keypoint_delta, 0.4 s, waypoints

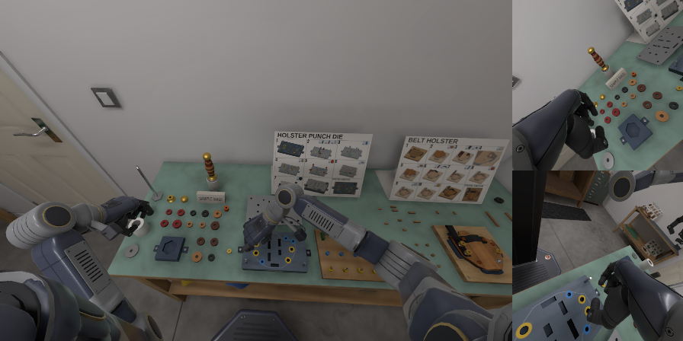R 5 664 246, 1 100 -1, -89 0 -46, 15, tips 17 26 106, 17 68 108, 7 44 74, -10 40 66, -22 39 60. L -353 537 268, 0 100 0, -23 0 -97, 11, tips 18 -28 106, 18 -65 108, 6 -43 74, -10 -40 66, -22 -39 60. Base. Head 3 48. Camera 769, 0 74 67, 100 0 0

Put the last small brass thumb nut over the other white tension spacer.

R384537515488500508508500496i500500500m500500500r500500500l500500500 L499501500499499496501499504t500500500m500500500r500500499l500500500 B500500500 E501500
